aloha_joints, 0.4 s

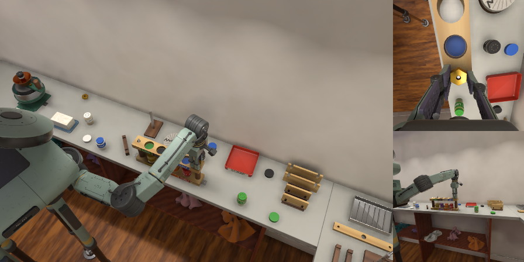R joints 90 110 -76 86 110 -104 -97, 607 -360 162, 0 0 -100, 99 14 0, 31. Torso joints 616. Base. Camera 13 -867 1405, 46 39 -80, 64 -77 -1
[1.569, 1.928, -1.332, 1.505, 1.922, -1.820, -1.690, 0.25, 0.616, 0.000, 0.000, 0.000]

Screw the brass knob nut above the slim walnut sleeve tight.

[1.577, 1.952, -1.359, 1.505, 1.949, -1.794, -0.744, 0.21, 0.617, 0.000, 0.000, 0.000]
